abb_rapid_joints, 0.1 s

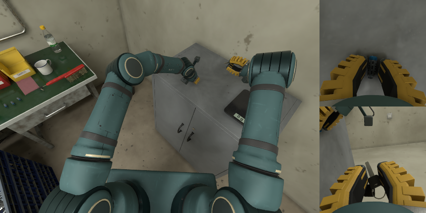R joints 5 63 -51 76 114 101 -46, 684 -331 157, 61 79 -4, 0 5 100, 17. L joints -10 76 23 64 121 -25 13, 706 -170 17, 41 -40 -82, -70 -71 0, 19. Torso joints 158. Camera 81 3 642, 56 2 -83, 4 -100 0
T_ROB_R: MoveAbsJ [4.5,62.8,-51.2,76.2,114.2,100.5,-45.9], vmax, fine, tool0;
T_ROB_R: g_MoveTo 16.8;
T_ROB_L: MoveAbsJ [-10.1,76.5,22.7,64.4,121.4,-24.6,13.0], vmax, fine, tool0;
T_ROB_L: g_MoveTo 19.1;
Set_torso [157.5];

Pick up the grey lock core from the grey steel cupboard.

T_ROB_R: MoveAbsJ [4.6,62.8,-51.2,76.2,114.2,100.5,-45.9], vmax, fine, tool0;
T_ROB_R: g_MoveTo 12.0;
T_ROB_L: MoveAbsJ [-10.1,76.7,22.7,64.3,121.3,-24.6,13.0], vmax, fine, tool0;
T_ROB_L: g_MoveTo 14.2;
